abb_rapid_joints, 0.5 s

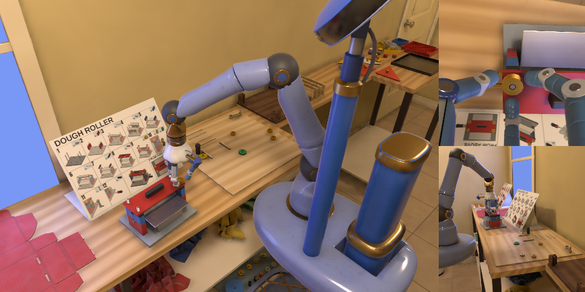R joints -39 19 6 102 -3 59 -21, 374 309 139, 1 0 -100, 38 92 1, 35, tips 0 -26 147, 22 13 146, -22 13 147. Torso joints 517. Base. Camera -396 796 909, 62 -53 -58, -66 -75 -1
MoveAbsJ [-39.3,18.7,6.4,102.1,-2.6,58.8,-20.8], vmax, fine, tool0;
g_MoveTo 35.2;
Set_thumb [0.0,-26.1,146.6];
Set_index [22.1,12.5,146.3];
Set_middle [-21.9,12.7,146.7];
Set_torso [516.8];
Set_base [0.0,0.0,0.0];

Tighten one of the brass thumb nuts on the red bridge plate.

MoveAbsJ [-29.6,19.6,18.3,102.0,-7.2,59.1,-81.4], vmax, fine, tool0;
g_MoveTo 35.5;
Set_thumb [0.0,-25.3,146.9];
Set_index [21.6,12.2,146.4];
Set_middle [-22.2,13.0,146.8];
Set_base [0.1,0.1,0.0];
